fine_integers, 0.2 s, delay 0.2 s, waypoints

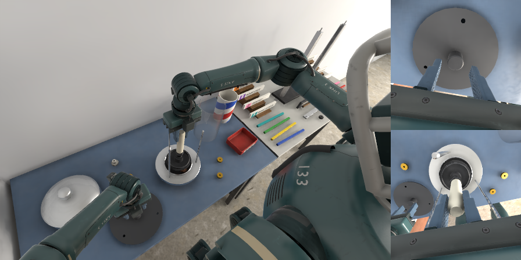R 447 84 240, 1 0 -100, -1 -100 0, 25. L 359 309 66, 1 1 -100, 0 -100 -1, 51. Base. Camera 122 315 766, 47 -43 -77, -56 -82 11
44725,8358,23985,-31396,166,-87,2468,35949,30898,6620,-31362,-57,-176,5066,0,0,0

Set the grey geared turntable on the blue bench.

45258,6213,29282,-31403,158,-130,1479,40381,27113,10408,-31350,-188,-111,5204,6,6,-1
